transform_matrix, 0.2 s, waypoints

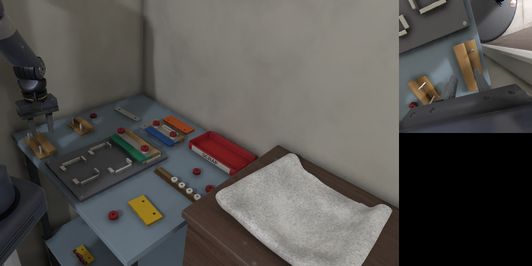R 394 59 57, 0 -1 -100, -81 59 0, 41. Camera -380 -543 652, 84 9 -53, 17 -98 10
matrix: -0.589 -0.808 -0.002 0.394 -0.808 0.589 -0.008 0.059 0.007 -0.003 -1.000 0.057; gripper: 0.041

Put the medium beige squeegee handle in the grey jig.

matrix: -0.575 -0.818 -0.006 0.393 -0.818 0.576 -0.001 0.062 0.005 0.004 -1.000 0.057
